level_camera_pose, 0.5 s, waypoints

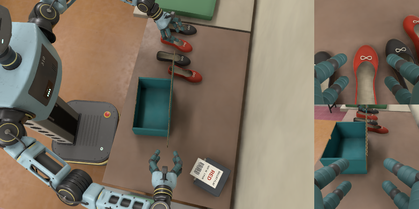R -7 936 134, 8 50 86, 100 0 -9, 46, tips 19 -31 131, 19 31 131, -19 31 131, -19 -31 131. L 51 1070 752, 64 71 -30, -42 -1 -91, 53, tips 19 35 131, 19 -35 131, -19 -35 131, -19 35 131. Base. Camera 1158, -4 94 34, 100 4 0
R498734283508550586600500491046t500500500i500500500m500500500r500500500 L513768438564571470458499409053t500500500i500500500m500500500r500500500 B500500500

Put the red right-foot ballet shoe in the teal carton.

Ri500501500m500501500r500499500 L515781437564571470459499409054
